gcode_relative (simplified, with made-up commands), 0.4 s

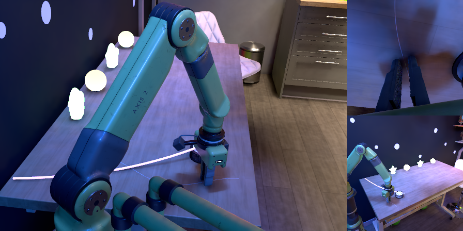R 370 54 876, 0 0 -100, 35 94 0, 13. Camera -190 -466 1512, 56 67 -50, 78 -62 4

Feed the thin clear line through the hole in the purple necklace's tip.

G91 G1 X0.0 Y-0.3 Z0.0 A-0.1 B0.0 C0.0 S0.2
